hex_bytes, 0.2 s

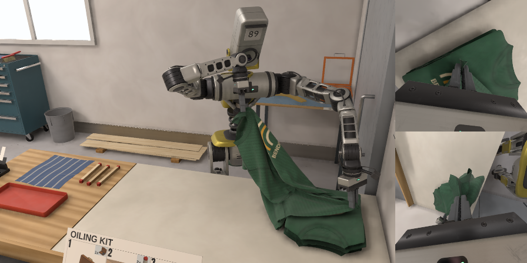R 173 523 1411, 7 97 -25, -8 26 96, 3. L 565 817 1112, 9 98 -20, -85 -3 -53, 6. Base. Camera 1729, -2 40 92, 100 4 0

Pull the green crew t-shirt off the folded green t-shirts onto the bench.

9317B976C82883F802FFF7FC8556917C7829757EF2800800800
